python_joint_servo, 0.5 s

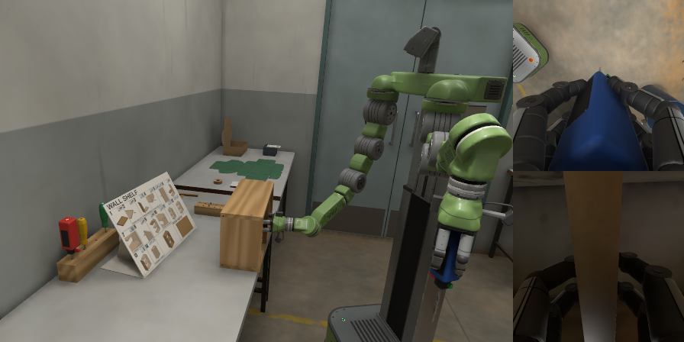R joints -29 15 6 45 -94 -61 48, 673 -78 116, 95 -32 0, 32 95 1, 10, tips 18 -12 146, 18 14 146, -18 14 146, -18 -12 146. L joints 57 61 39 12 62 -149 -124, 411 702 395, 0 -2 -100, 62 78 -1, 19, tips 23 16 144, 18 -19 145, -18 -14 144, -18 16 144. Torso joints 754. Base. Camera 899 1207 755, -17 -94 -30, -98 17 5
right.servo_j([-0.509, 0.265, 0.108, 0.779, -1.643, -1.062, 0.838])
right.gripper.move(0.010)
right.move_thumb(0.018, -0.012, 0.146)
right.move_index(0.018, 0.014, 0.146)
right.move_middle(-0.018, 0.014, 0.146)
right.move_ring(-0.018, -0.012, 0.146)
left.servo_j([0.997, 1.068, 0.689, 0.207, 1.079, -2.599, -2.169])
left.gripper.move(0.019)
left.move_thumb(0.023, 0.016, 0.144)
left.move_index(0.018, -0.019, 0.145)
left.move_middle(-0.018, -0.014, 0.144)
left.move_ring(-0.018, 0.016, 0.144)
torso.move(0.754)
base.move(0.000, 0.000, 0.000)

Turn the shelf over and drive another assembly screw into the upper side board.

right.servo_j([-0.511, 0.207, 0.160, 0.848, -1.604, -1.041, 0.758])
right.gripper.move(0.000)
right.move_thumb(0.018, 0.024, 0.122)
right.move_index(0.018, -0.037, 0.105)
right.move_middle(-0.018, -0.036, 0.106)
right.move_ring(-0.018, 0.035, 0.107)
left.servo_j([1.001, 1.062, 0.705, 0.202, 1.085, -2.605, -2.166])
left.gripper.move(0.004)
left.move_thumb(0.019, -0.015, 0.125)
left.move_index(0.014, 0.028, 0.114)
left.move_middle(-0.021, 0.029, 0.108)
left.move_ring(-0.022, -0.027, 0.114)
